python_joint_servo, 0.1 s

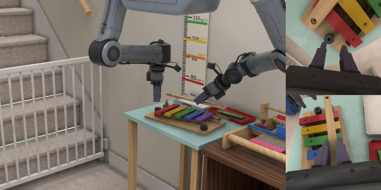R joints 32 16 -74 79 -43 -10 -158, 330 129 96, -11 72 -69, 99 15 0, 19. L joints -28 -4 -1 116 58 -85 73, 238 292 86, 2 1 -100, -76 -65 -3, 34. Torso joints 589. Base. Camera -933 -908 622, 64 71 -30, 74 -67 1
right.servo_j([0.559, 0.283, -1.294, 1.385, -0.750, -0.172, -2.765])
right.gripper.move(0.019)
left.servo_j([-0.488, -0.063, -0.026, 2.033, 1.007, -1.478, 1.270])
left.gripper.move(0.034)
torso.move(0.589)
base.move(0.000, 0.000, 0.000)

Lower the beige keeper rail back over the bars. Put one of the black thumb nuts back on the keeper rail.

right.servo_j([0.554, 0.226, -1.317, 1.309, -0.714, -0.169, -2.791])
right.gripper.move(0.000)
left.servo_j([-0.465, -0.047, -0.029, 2.013, 1.093, -1.509, 1.376])
